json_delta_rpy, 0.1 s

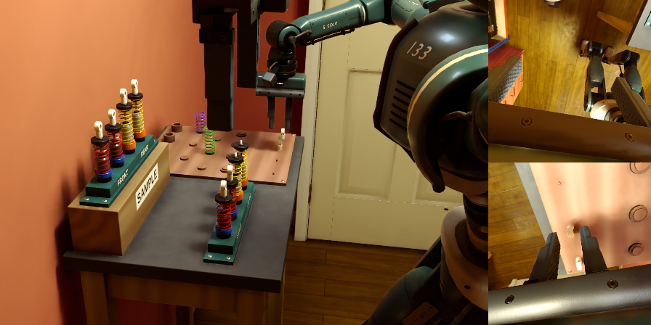R 361 -369 75, 0 -1 -100, 100 3 0, 26. L 316 365 389, 0 0 -100, 0 -100 0, 110. Base. Camera 218 835 547, 17 -89 -43, -98 -19 1

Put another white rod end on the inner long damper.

{"right": {"position": {"x": -0.9, "y": -6.0, "z": -4.3}}}
